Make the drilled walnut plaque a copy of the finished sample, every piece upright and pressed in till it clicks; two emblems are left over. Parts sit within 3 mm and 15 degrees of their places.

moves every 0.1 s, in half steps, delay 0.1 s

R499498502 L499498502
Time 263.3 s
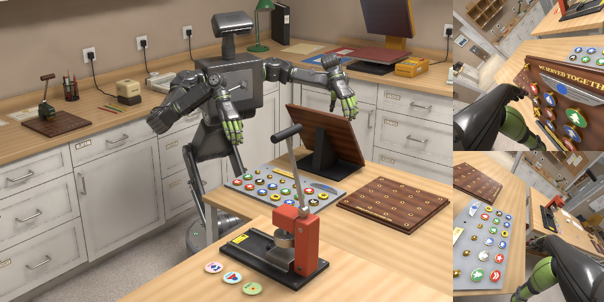C524 R497699740500600500540500408096t515488623i521606624m504606625r487607622l472604602e423691772 L608695781501600500460500592096t515512623i521394624m504394625r487393622l472396602e622687863

R499492502 L499492502
R499480502e500484500 L499480502e498482499
R499464502e500466500 L499464502e500466500
R499452502e501456498 L499450502e499456497
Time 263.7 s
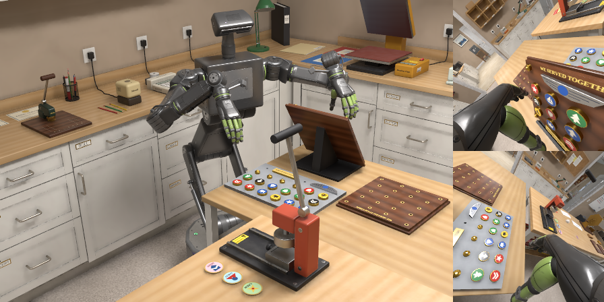C524 R497696740500600500540500408096t515488623i521606624m504606625r487607622l472604602e424690771 L608692781501600500460500592096t515512623i521394624m504394625r487393622l472396602e621686863

R498452503e503458499 L498450503e498458495
R499450502e503456499 L496450503e499456497
R499450502e501454498 L497452501e499454497
R499458502e500460500 L499458502e500460500
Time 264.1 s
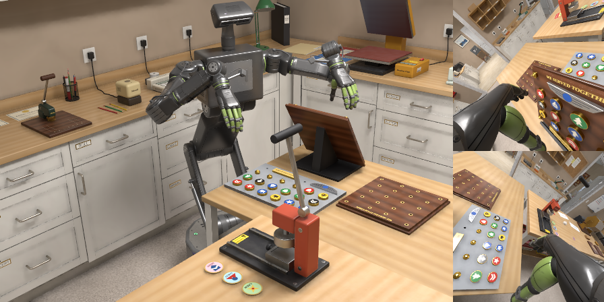C524 R497685740499600500540500408096t515488623i521606624m504606625r487607622l472604602e424680771 L608681781501600500460500592096t515512623i521394624m504394625r487393622l472396602e621676862

R496460503e500462500 L501460503e500462500
R499464502e499464502 L499462502e500464500
R499474502e496470503 L499474502e501470503
hold
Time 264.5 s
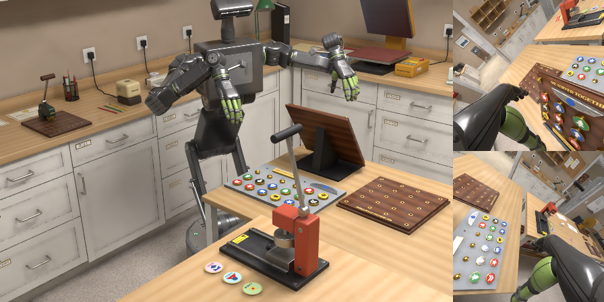C524 R497677740500600500540500408096t515488623i521606624m504606625r487607622l472604602e424671771 L608673781501600500460500592096t515512623i521394624m504394625r487393622l472396602e621667863

hold
hold
hold
hold
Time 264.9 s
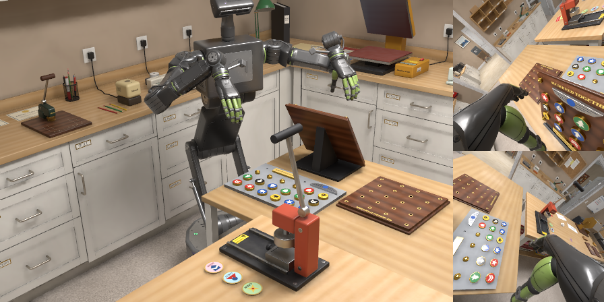C524 R497677740499600500540500408096t515488623i521606624m504606625r487607622l472604602e423669771 L608673781501600500460500592096t515512623i521394624m504394625r487393622l472396602e622666863

hold
Li501500500r500505501
Lm501500500r500528499l501515506
Li502500500m502500500r501560478l505546502
Lr502558452l507563477
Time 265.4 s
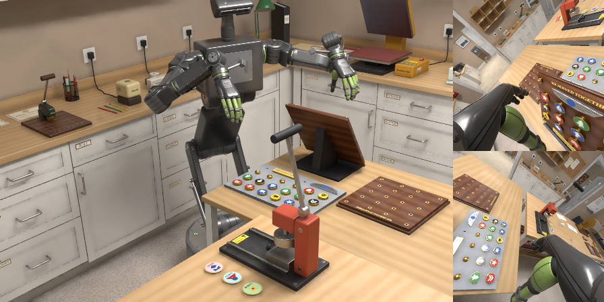C524 R497677740499600500540500408096t515488623i521606624m504606625r487607622l472604602e423669771 L608673781501600500460500592096t515512623i522395624m505394625r487413622l473405607e622666863

Lr504533448l506546454
Lr502507467l503517460
Ll501500479
Lr500500498
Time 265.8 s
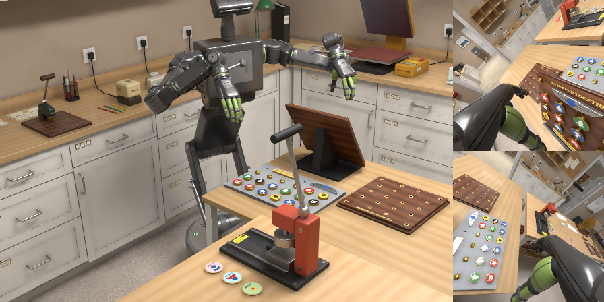C524 R497677740499600500540500408096t515488623i521606624m504606625r487607622l472604602e423669771 L608673781501600500460500592096t515512623i523394624m506394625r490460568l478461564e622666863

L500496509t500491501i500512501m500509500r500500499l501500497
L505496524t500488501i500515501m500512500l500500498
L514496545500496500500t500487501i501513500m500512500
L522496567500488500500t500488500i501511500m500512500
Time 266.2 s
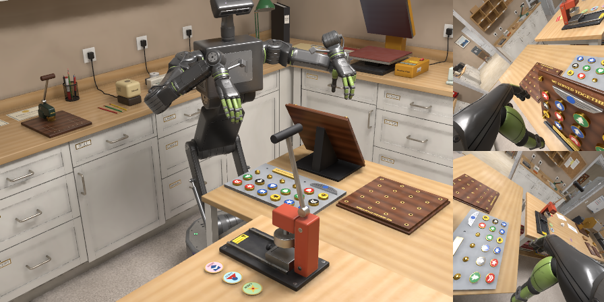C524 R497677740499600500540500408096t515488623i521606624m504606625r487607622l472604602e423669771 L609673784501600500460500592082t515502624i523408625m506404625r490460566l479461560e622666865

L528496585500476500500t500487500i500512500m500512500
L534494599500464500500t500488500i500512500m500512500
L536494607500456500500t500488500i500510500m500512500
L536494612502454501500t500491500i500505500m500507500
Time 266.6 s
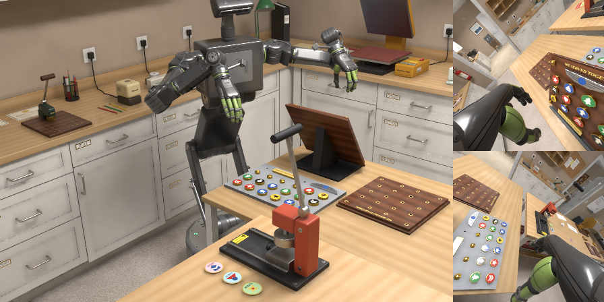C524 R497677740499600500540500408096t515488623i521606624m504606625r487607622l472604602e423669771 L615672800501600500445501583056t515489624i524420625m506417625r490460566l478461560e626665881

L538494613502454501500t500498500i500503500m500505500
L539494611502454501500t500498500m500503500
L537494610502454501500t500496499i500503499m500503499
L536494612500454500500t500499500i500501500m501502500
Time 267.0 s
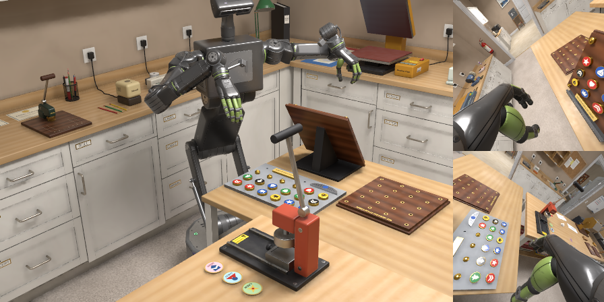C524 R497677740499600500540500408096t515488623i521606624m504606625r487607622l472604602e423669771 L625671827500600500417500556041t515482624i524426625m506425625r490460566l478461560e626658904

L536494612500456500500t500494499i500503499m500503499
L536492612502456501500t500500501i500499500m500500501
L537492610502454501500m500499500e436440590
L537492610500454500500i500498501e433458579
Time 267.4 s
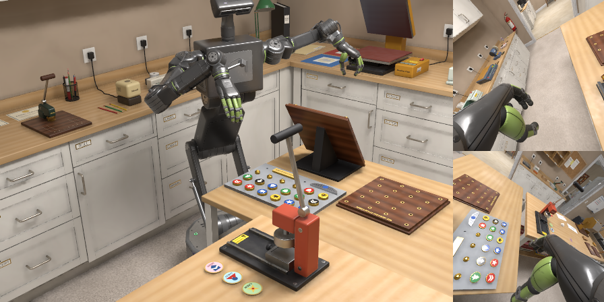C524 R497677741499600500540500408096t515488623i521606624m504606625r487607622l472604602e423669771 L633671852500600500403500525036t515478624i524428625m506427625r490460566l478461560e615641930

L537494610500454500500t500501500
L537494610500454500500
L537494610500454500500
L536494612502456501500
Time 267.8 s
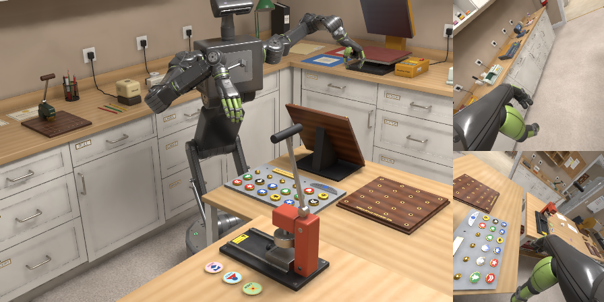C524 R497677740499600500540500408096t515488623i521606624m504606625r487607622l472604602e423669771 L641670873500600500400500494039t515480625i524426626m506426625r490460566l478461560e600633946

L536492612502456501500
L537492610500454500500
L536494607501454498500
L534494604503456499500
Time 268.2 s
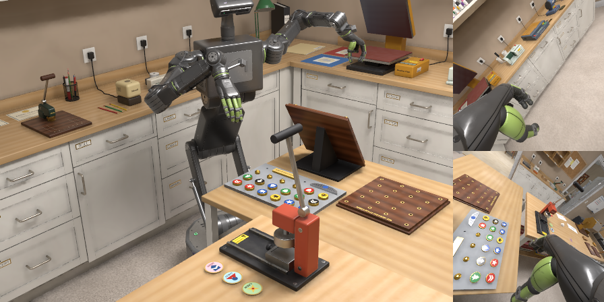C524 R497677741499600500540500408096t515488623i521606624m504606625r487607622l472604602e423669771 L650669900499600499410499457039t515480625i524426626m506426625r490460566l478461560e588630954

L532494594503464499500e482500511
L526494576500480500500e485506510
L517496555500492500500
L510496535
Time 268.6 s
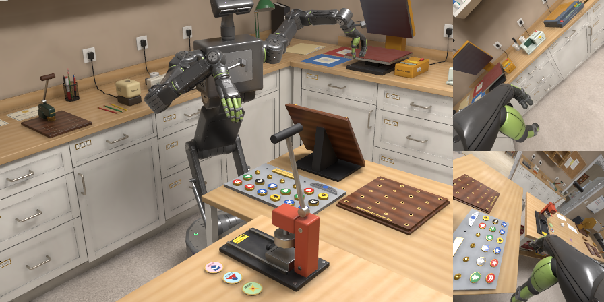C524 R497677741499600500540500408096t515488623i521606624m504606625r487607622l472604602e423669771 L657668919499600499421498438039t515480625i524426626m506426625r490460566l478461560e583629957

L505496519
hold
hold
hold
hold
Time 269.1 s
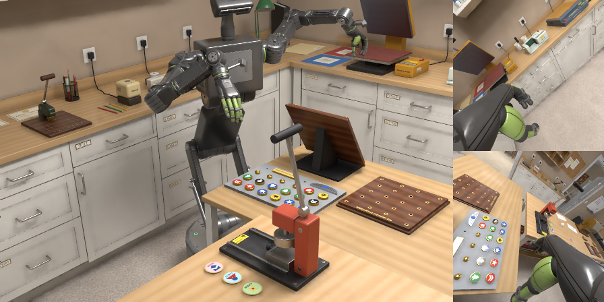C524 R497677741499600500540500408096t515488623i521606624m504606625r487607622l472604602e423669771 L658668923499600499422499438039t515480625i524426626m506426625r490460566l478461560e581630958

hold
L496494500
L494494499
hold
hold
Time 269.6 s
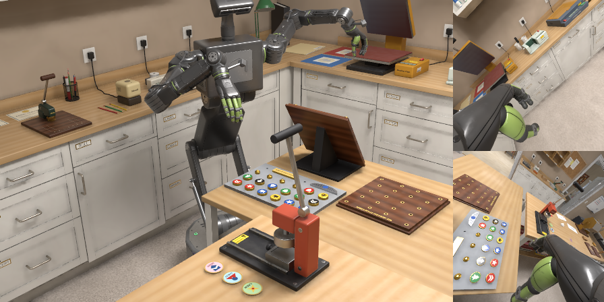C524 R497677741499600500540500408096t515488623i521606624m504606625r487607622l472604602e423669771 L658668923499600499422499438039t515480625i524426626m506426625r490460566l478461560e581629958

hold
B500499500
B502495500
B505489501
B508482501
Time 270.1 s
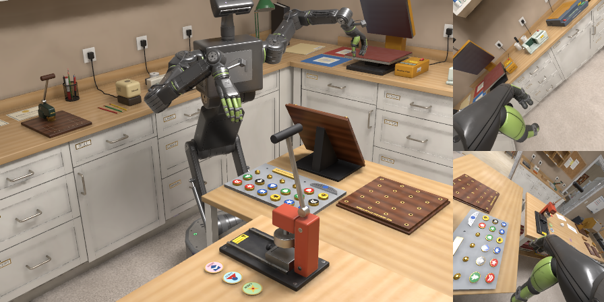C524 R497676740499600500540500408096t515488623i521606624m504606625r487607622l472604602e423669771 L657668922499600499422499438039t515480625i524426626m506426625r490460566l478461560e580629957

B511476501
B514470501
B517464502
B519458503
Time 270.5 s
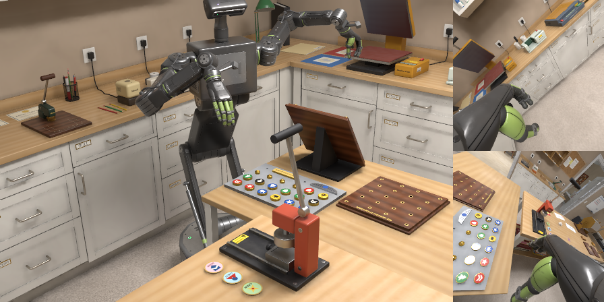C524 R488677730499600500540500408096t515488623i521606624m504606625r487607622l472604602e415669763 L648668913499600499422499438039t515480625i524426626m506426625r490460566l478461560e572629950

B521453503
B523449503
R497500498 B525446503
B526442503
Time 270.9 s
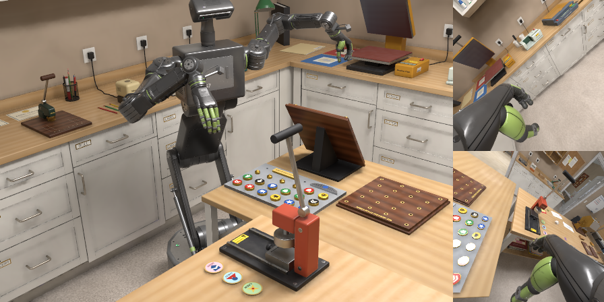C524 R474677713499600500541500409096t515488623i521606624m504606625r487607622l472604602e402669745 L632668897499600499422499437039t515480625i524426626m506426625r490460566l478461560e557629934

B527439503
B529437503
B530436504
B530435504
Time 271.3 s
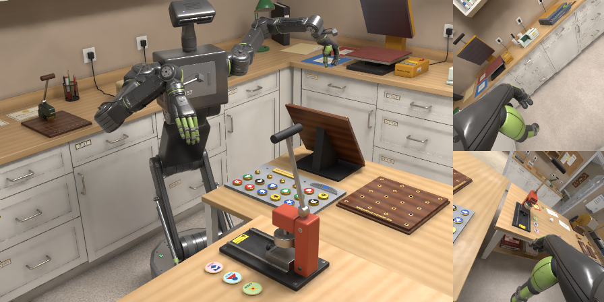C524 R456677691499600500542500409096t515488623i521606624m504606625r487607622l472604602e384669723 L612668877499600499423499436039t515480625i524426626m506426625r490460566l478461560e537629913

B529434504
B529435503
B529437503
B528439503
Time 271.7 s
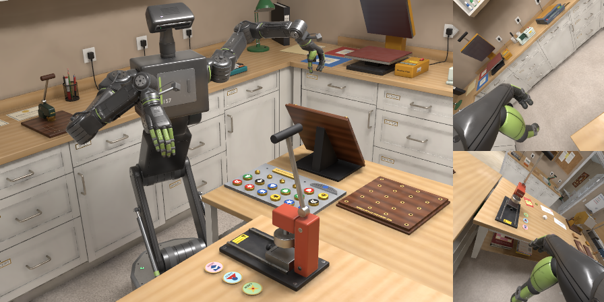C524 R437677667499600500543500410096t515488623i521606624m504606625r487607622l472604602e365669698 L591668854499600499424499435039t515480625i524426626m506426625r490460566l478461560e516629890

B527441504
B525444503
B523448503
B522453503
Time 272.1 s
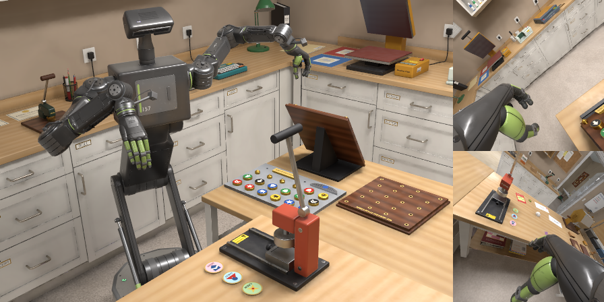C524 R420677645499600500544500410096t515488623i521606624m504606625r487607622l472604602e347669675 L573667834499600500424499435039t515480625i524426626m506426625r490460566l478461560e497629868

B520457502
B517462502
B514468502
B512474501
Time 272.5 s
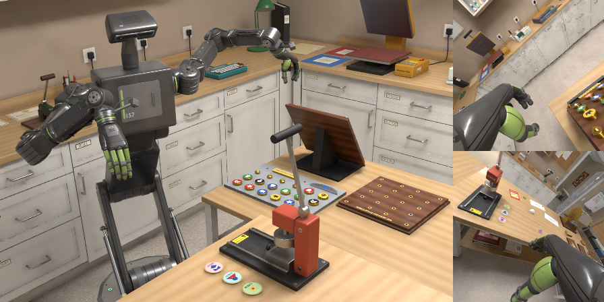C524 R410677631500600500544500410096t515488623i521606624m504606625r487607622l472604602e335669659 L561667821499600500425499434039t515480625i524426626m506426625r490460566l478461560e483629853

B509481501
B506487501
B503493501
B504496500
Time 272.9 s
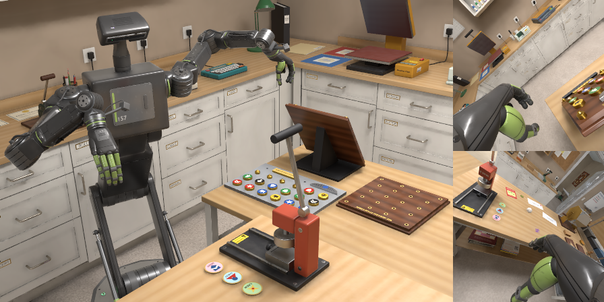C524 R404677623500600500545500411096t515488623i521606624m504606625r487607622l472604602e329669651 L554667814499600500425499434039t515480625i524426626m506426625r490460566l478461560e476629845

B511494501
B521488503
B532481504
B541475505
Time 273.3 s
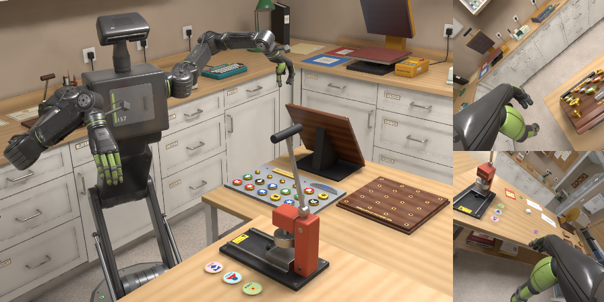C524 R405676618499600499545499411096t515488623i521606624m504606625r487607622l472604602e329669645 L554668810499600499426498433039t515480625i524426626m506426625r490460566l478461560e475629840

L497494485503500499500 B549471505
B553469506
B554468506
B553468507
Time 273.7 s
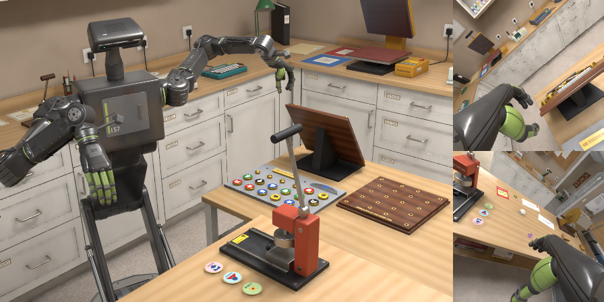C524 R405677591500600500547500412096t515488623i521606624m504606625r487607622l472604602e329669620 L551667785499600500427500432039t515480625i524426626m506426625r490460566l478461560e473629817

B550470506
B545473505
L496498503 B537478504
B528483504
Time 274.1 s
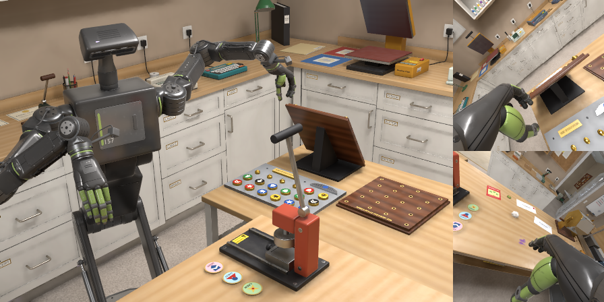C524 R406677566499600500548501412096t515488623i521606624m504606625r487607622l472604602e330669593 L549667763499600500428500431039t515480625i524426626m506426625r490460566l478461560e470629793

B518489502
B508496501
B508502501
B518506502
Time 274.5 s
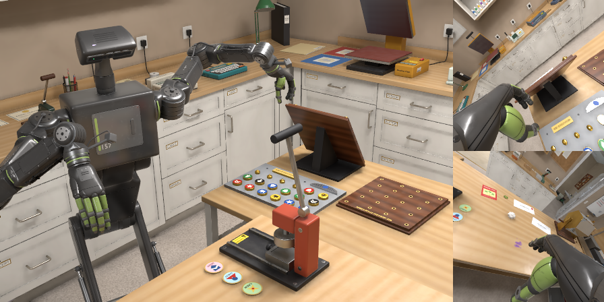C524 R407677559500600500549500413096t515488623i521606624m504606625r487607622l472604602e330669583 L548667756499600500428500430039t515480625i524426626m506426625r490460566l478461560e468629784

B531510503
B542513504
B550515505
B553515505
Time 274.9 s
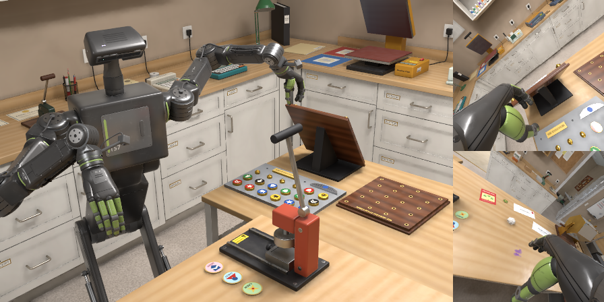C524 R420677549500600500550500413096t515488623i521606624m504606625r487607622l472604602e341669574 L559668748500600499429499430039t515480625i524426626m506426625r490460566l478461560e478629776

B552515505
B547514505
B538512504
B526508503
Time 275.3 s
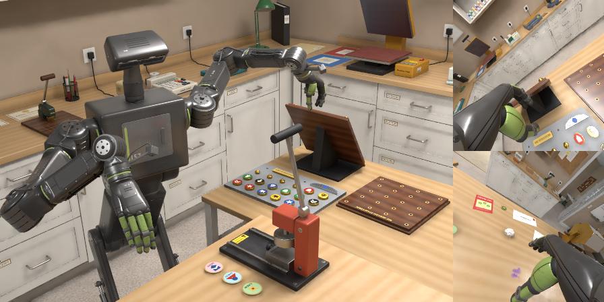C524 R439677533499600500551501414096t515488623i521606624m504606625r487607622l472604602e360669557 L576668734499600500430499428039t515480625i524426626m506426625r490460566l478461560e493629761

B514504502
hold
hold
hold
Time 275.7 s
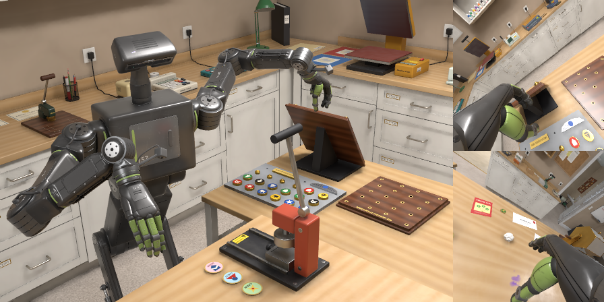C524 R444677530499600500551500414096t515488623i521606624m504606625r487607622l472604602e365669551 L579668731499600500430499428039t515480625i524426626m506426625r490460566l478461560e497629757

hold
hold
hold
hold
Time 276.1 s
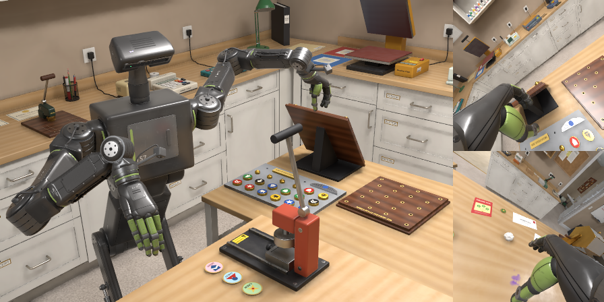C524 R443677530499600500551500414096t515488623i521606624m504606625r487607622l472604602e366669551 L579668732499600500430499428039t515480625i524426626m506426625r490460566l478461560e498629756

hold
L496500500
L498514499
L502534497
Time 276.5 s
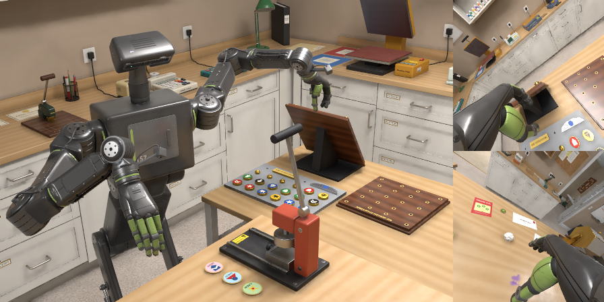C524 R443677530499600500551500414096t515488623i521606624m504606625r487607622l472604602e366669551 L579668732499600500430499428039t515480625i524426626m506426625r490460566l478461560e498629756

L506556494
L508574493
L509592491
L510604490
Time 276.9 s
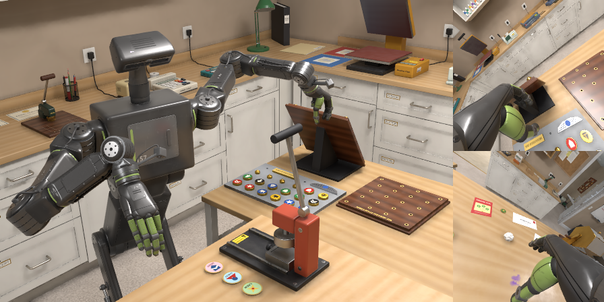C524 R443677530499600500551500414096t515488623i521606624m504606625r487607622l472604602e366669551 L581683730499600500430499428039t515480625i524426626m506426625r490460566l478461560e499632757

L510608490
L509610491e531528494
L509610491e534532492
L510608490
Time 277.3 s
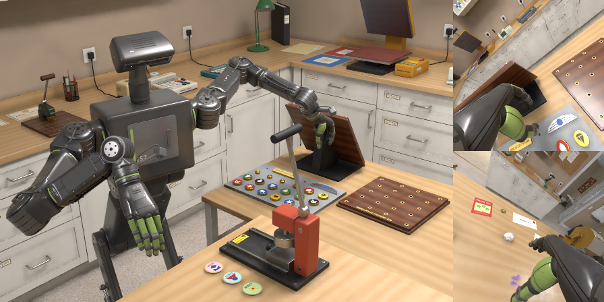C524 R443677530499600500551500414096t515488623i521606624m504606625r487607622l472604602e366669551 L583707729499600500430499428039t515480625i524426626m506426625r490460566l478461560e505637756

L509604491
L508596493
L506578494
L503560495
